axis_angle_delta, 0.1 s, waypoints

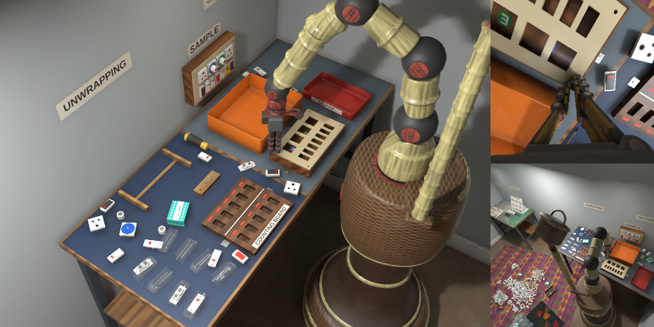R 464 -88 63, 0 0 -100, -21 98 0, 8. Base. Camera 248 1228 1474, 16 -64 -75, -97 -24 0

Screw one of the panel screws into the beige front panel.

position: 0.1 -0.5 0.1; rotation: 0.01 -0.01 -1.00 43.0; gripper: 0.0
base: 0.0 0.0 0.0
